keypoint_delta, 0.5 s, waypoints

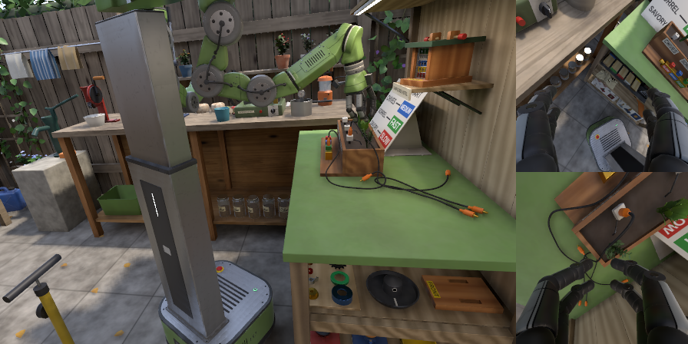R 340 231 968, 24 97 1, 70 -18 69, 25, tips 18 -20 147, 18 21 146, -18 20 147, -18 -20 147. L -120 224 1595, 59 80 -1, 42 -32 -85, 126, tips 18 74 147, 18 -74 147, -18 -74 147, -18 74 147. Base. Camera 451, -4 38 92, 100 9 0

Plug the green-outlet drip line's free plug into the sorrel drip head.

R508519457472503548496501504i500501500m500500500r500500500 L500501501499500499499500499 B500500500
